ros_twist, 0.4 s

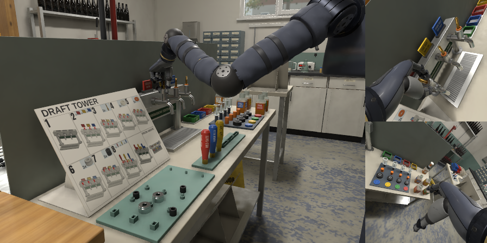R 419 -379 1226, 0 0 -100, 100 0 0, 96, tips 15 -12 123, 21 106 124, 4 106 125, -13 107 122, -28 104 102. L 615 385 1066, -1 1 -100, -99 13 1, 24, tips 16 -28 124, 24 -66 126, 5 -67 125, -10 -40 59, -21 -40 54. Base. Camera -282 1060 1233, 73 -63 -26, -65 -76 0

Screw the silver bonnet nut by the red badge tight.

right_twist: {linear: {x: 0.000, y: 0.000, z: 0.000}, angular: {x: 0.00, y: 0.00, z: 0.00}}
right_gripper: {position: 0.096}
right_thumb: {thumb_x: 0.000, thumb_y: 0.000, thumb_z: 0.000}
right_index: {index_x: 0.000, index_y: 0.000, index_z: 0.000}
right_middle: {middle_x: 0.000, middle_y: 0.000, middle_z: 0.000}
right_ring: {ring_x: 0.000, ring_y: 0.000, ring_z: 0.000}
right_little: {little_x: 0.000, little_y: 0.000, little_z: 0.000}
left_twist: {linear: {x: 0.001, y: 0.000, z: 0.000}, angular: {x: -0.01, y: -0.01, z: -1.95}}
left_gripper: {position: 0.009}
left_thumb: {thumb_x: 0.000, thumb_y: 0.000, thumb_z: 0.000}
left_index: {index_x: 0.000, index_y: 0.000, index_z: 0.000}
left_middle: {middle_x: 0.000, middle_y: 0.000, middle_z: 0.000}
left_ring: {ring_x: -0.002, ring_y: -0.004, ring_z: -0.005}
left_little: {little_x: -0.001, little_y: -0.004, little_z: -0.004}
cmd_vel: {linear: {x: 0.000, y: 0.000}, angular: {z: 0.000}}
